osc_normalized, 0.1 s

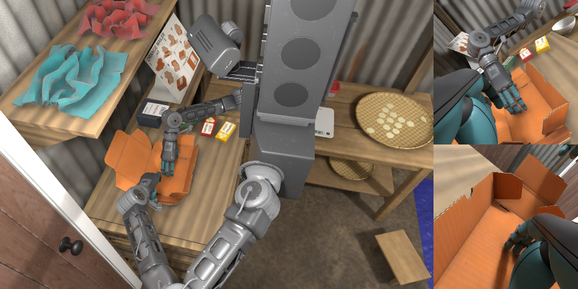R 419 -73 26, 2 2 -100, -1 100 2, 84, tips 15 -3 124, 21 96 125, 4 96 125, -12 97 121. L 409 132 165, 1 -18 -98, -4 98 -18, 40, tips 18 -11 116, 15 -88 119, 6 -43 74, -10 -40 66. Base. Camera 65 652 1216, 12 -59 -80, -98 -19 -2

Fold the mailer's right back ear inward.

[0.000, 0.000, 0.000, 0.000, 0.000, 0.000, -0.43, 0.000, 0.000, 0.000, 0.000, 0.000, 0.000, 0.000, 0.000, 0.000, 0.000, 0.000, 0.000, 0.000, 0.000, 0.000, 0.000, 0.000, 0.000, -0.41, 0.012, 0.025, -0.004, 0.006, -0.006, 0.002, 0.000, 0.000, 0.000, 0.000, 0.000, 0.000, 0.000, 0.000, 0.000]
